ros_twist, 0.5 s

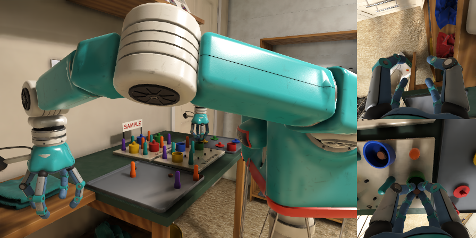R 272 -487 73, 0 0 -100, -96 -28 0, 11, tips 0 -12 123, 12 0 123, 0 13 123, -12 0 122. L 575 244 111, 0 0 -100, 99 13 0, 60, tips 0 37 123, 37 0 123, 0 -37 123, -37 0 123. Base. Camera 289 676 363, 8 -98 -16, -100 -8 1

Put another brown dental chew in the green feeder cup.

right_twist: {linear: {x: 0.001, y: 0.000, z: -0.013}, angular: {x: 0.00, y: 0.00, z: 0.00}}
right_gripper: {position: 0.000}
right_thumb: {thumb_x: 0.000, thumb_y: 0.000, thumb_z: 0.000}
right_index: {index_x: 0.000, index_y: 0.000, index_z: 0.000}
right_middle: {middle_x: 0.000, middle_y: -0.003, middle_z: -0.001}
right_ring: {ring_x: 0.000, ring_y: 0.000, ring_z: 0.000}
left_twist: {linear: {x: 0.000, y: 0.000, z: 0.000}, angular: {x: 0.00, y: 0.00, z: 0.00}}
left_gripper: {position: 0.060}
left_thumb: {thumb_x: 0.000, thumb_y: 0.000, thumb_z: 0.000}
left_index: {index_x: 0.000, index_y: 0.000, index_z: 0.000}
left_middle: {middle_x: 0.000, middle_y: 0.000, middle_z: 0.000}
left_ring: {ring_x: 0.000, ring_y: 0.000, ring_z: 0.000}
cmd_vel: {linear: {x: 0.000, y: 0.000}, angular: {z: 0.000}}
